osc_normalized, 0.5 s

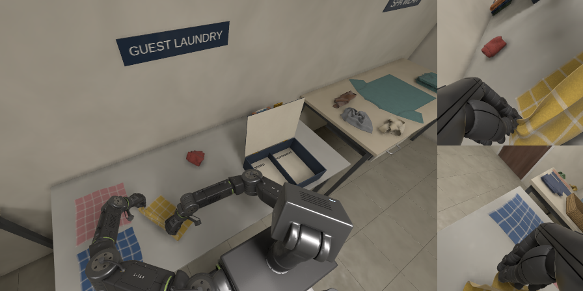R 372 219 127, 1 0 -100, -14 99 0, 0, tips 12 36 105, 19 43 106, 3 41 107, -10 38 102, -23 40 92. L 578 323 104, -3 -2 -100, -53 85 0, 0, tips 12 -44 102, 19 -44 106, 3 -41 105, -11 -38 102, -23 -40 92. Base. Camera 51 213 1116, 54 -33 -77, -47 -88 5

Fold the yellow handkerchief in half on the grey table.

[0.126, -0.270, -0.126, 0.000, 0.000, 0.000, 1.00, 0.000, 0.000, 0.000, 0.000, 0.000, 0.000, 0.000, 0.000, 0.000, 0.000, 0.000, 0.000, 0.000, 0.000, 0.000, 0.099, -0.216, -0.098, 0.000, 0.000, 0.000, 0.99, 0.000, 0.000, 0.000, 0.000, 0.000, 0.000, 0.000, 0.000, 0.000, 0.000, 0.000, 0.000, 0.000, 0.000, 0.000, 0.000, 0.000, 0.000]
